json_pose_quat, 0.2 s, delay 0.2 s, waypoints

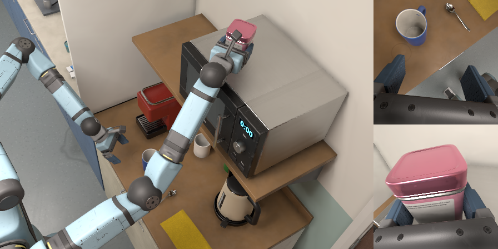R 900 -43 790, 86 50 -9, 50 -86 0, 73. L 550 169 188, 46 -44 -77, -69 -72 -1, 94. Camera 211 -802 1658, 35 51 -78, 86 -51 5
{"right": {"position": [0.900, -0.043, 0.790], "rotation": [0.176, -0.712, -0.194, -0.652], "gripper": 0.073}, "left": {"position": [0.550, 0.169, 0.188], "rotation": [0.123, 0.873, -0.353, 0.313], "gripper": 0.094}}

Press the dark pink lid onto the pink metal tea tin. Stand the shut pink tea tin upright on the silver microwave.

{"right": {"position": [0.901, -0.043, 0.783], "rotation": [0.175, -0.711, -0.194, -0.653], "gripper": 0.063}, "left": {"position": [0.549, 0.170, 0.188], "rotation": [0.122, 0.873, -0.352, 0.314]}}
